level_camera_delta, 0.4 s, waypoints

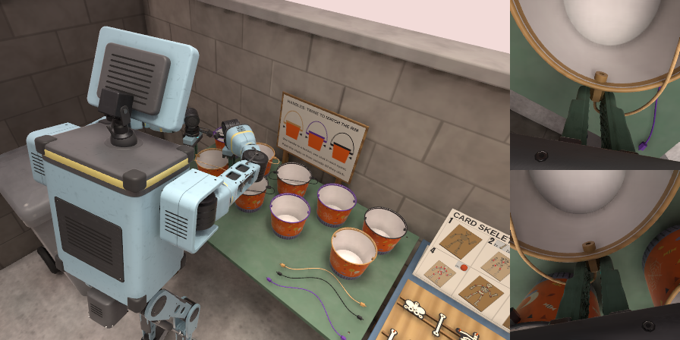R -62 956 1182, 2 100 0, 34 -1 94, 12. L -253 957 1252, -1 100 0, -33 -1 -94, 13. Base. Camera 1081, 3 64 77, 100 -5 0

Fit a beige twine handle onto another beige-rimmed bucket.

R489500503500499500488 L511500496500500499488 B500500500
